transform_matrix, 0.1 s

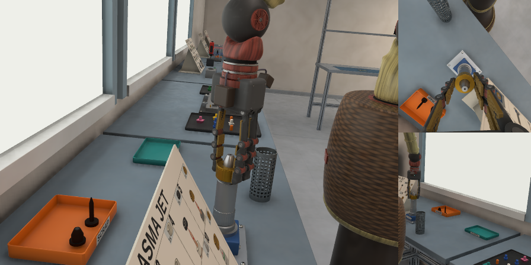R 430 386 185, 0 0 -100, -86 51 0, 48. Camera 349 1022 460, 21 -92 -31, -96 -25 8
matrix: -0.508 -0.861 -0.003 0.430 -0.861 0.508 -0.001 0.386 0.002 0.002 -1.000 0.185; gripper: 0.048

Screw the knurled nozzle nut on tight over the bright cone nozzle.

matrix: -0.809 -0.588 -0.004 0.430 -0.588 0.809 -0.001 0.387 0.004 0.002 -1.000 0.185; gripper: 0.039
